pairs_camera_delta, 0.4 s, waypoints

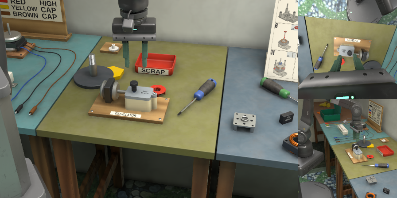R -35 -101 1102, 2 83 56, -100 -1 4, 36. Base. Camera 700, -1 -83 -56

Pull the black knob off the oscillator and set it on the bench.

position x=-8 y=+52 z=+55 rotation rx=+0.5 ry=+21.4 rz=+14.6 | base forward=+0 left=+0 turn_left=+0.0
